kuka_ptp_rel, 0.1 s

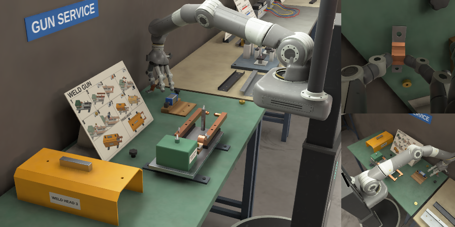R joints 3 71 -28 50 -119 -81 14, 774 -145 64, 0 15 -99, -93 35 6, 18, tips 0 -21 175, 30 98 175, 0 19 177, -30 98 175. Torso joints 860. Base. Camera -301 1595 851, 45 -79 -42, -87 -49 0

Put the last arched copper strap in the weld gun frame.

PTP_REL {A1 0.02, A2 0.04, A3 0.01, A4 -0.07, A5 0.00, A6 -0.03, A7 0.04}
GRIP(2.6)
SET_ring({ring_x 0.0, ring_y -1.2, ring_z 0.6})
